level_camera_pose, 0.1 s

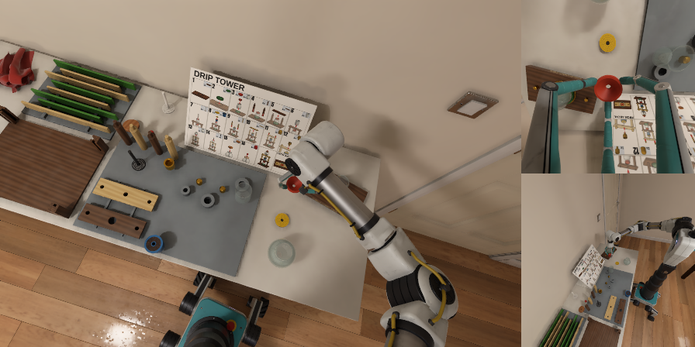R 203 860 314, 0 100 0, -72 0 70, 49, tips 0 -30 199, 27 15 199, -27 16 199. Base. Camera 1001, 10 92 37, 99 -10 0
R551715328500600500428500570049t500500500i500500500m500500500 B500500500

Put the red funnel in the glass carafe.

R569715331500600500429500570034t500512497i483491495m516491495
